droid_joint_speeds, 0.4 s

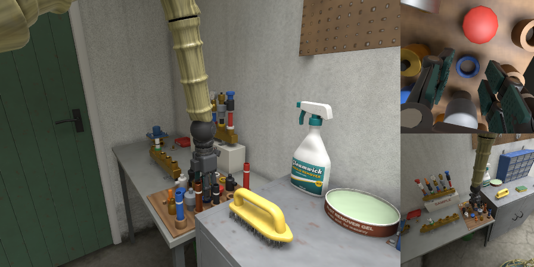R joints 125 11 -9 111 1 -14 28, 650 -369 42, 0 -1 -100, -68 -73 1, 46. Torso joints 727. Camera 16 -543 449, 92 27 -28, 27 -96 -4

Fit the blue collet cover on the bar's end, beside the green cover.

[-0.04, 0.01, 0.01, -0.01, 0.00, 0.02, 0.00, 0.59, 0.000]
